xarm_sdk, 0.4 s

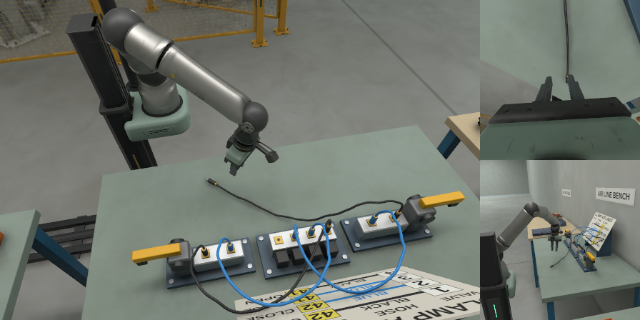R 272 -430 118, -19 13 -97, -68 -73 3, 31. Base. Camera 201 -990 821, 9 64 -76, 98 -18 -3
arm.set_servo_cartesian([272.1, -429.8, 117.5, 178.2, 13.2, -43.2])
arm.set_gripper_position(242)
base.move(0.0, 0.0, 0.0)

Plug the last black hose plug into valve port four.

arm.set_servo_cartesian([211.1, -407.1, 66.9, 179.6, 18.9, -41.4])
base.move(0.1, 0.0, 0.0)
